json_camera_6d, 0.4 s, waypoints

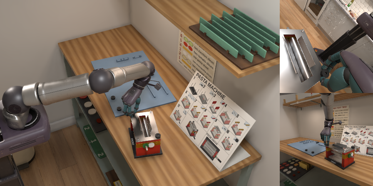R -36 99 1665, 0 76 65, -71 45 -54, 18, tips 15 30 124, 24 63 126, 6 64 126, -10 43 56, -22 42 51. Base. Camera 1290, -1 -76 -65
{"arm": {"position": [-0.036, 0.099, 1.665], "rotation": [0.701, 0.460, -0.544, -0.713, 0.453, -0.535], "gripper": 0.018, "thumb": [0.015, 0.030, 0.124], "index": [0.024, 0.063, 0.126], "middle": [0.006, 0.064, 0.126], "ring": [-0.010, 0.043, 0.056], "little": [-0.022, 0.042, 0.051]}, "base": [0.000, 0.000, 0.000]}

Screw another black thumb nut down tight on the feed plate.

{"arm": {"position": [-0.036, 0.099, 1.666], "rotation": [0.871, 0.315, -0.376, -0.491, 0.563, -0.665], "gripper": 0.035, "thumb": [0.015, 0.023, 0.124], "index": [0.023, 0.073, 0.125], "middle": [0.006, 0.073, 0.125], "ring": [-0.010, 0.042, 0.058], "little": [-0.022, 0.041, 0.052]}, "base": [0.000, 0.000, 0.000]}
